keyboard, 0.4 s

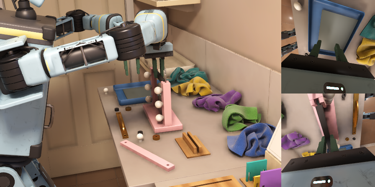R 47 394 1324, 0 100 0, -99 0 -17, 14. L -69 464 1625, 1 100 0, 98 -1 20, 45. Base. Camera 586, -2 33 94, 100 6 0

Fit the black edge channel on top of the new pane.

R> d1 f4 x14
